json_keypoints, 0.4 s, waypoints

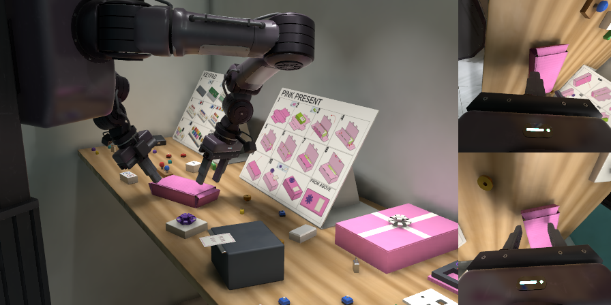R 401 -150 844, -13 37 -92, -98 9 17, 54. L 336 -19 841, 40 -32 -86, 89 -8 44, 0. Base. Camera -580 -913 1265, 79 56 -27, 57 -82 -2
{"right": {"points": [417.0, -194.1, 954.2, 437.6, -153.2, 837.3, 365.2, -146.6, 850.2]}, "left": {"points": [289.0, 20.2, 943.8, 345.3, -19.6, 845.0, 327.5, -18.0, 836.2]}, "base": [0.0, 0.0, 0.000]}

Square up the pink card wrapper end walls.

{"right": {"points": [378.1, -227.8, 944.2, 387.3, -200.7, 827.3, 367.2, -198.9, 827.8]}, "left": {"points": [367.6, 79.6, 942.6, 393.7, 50.1, 828.8, 374.0, 51.8, 825.6]}, "base": [0.0, -0.1, 0.000]}
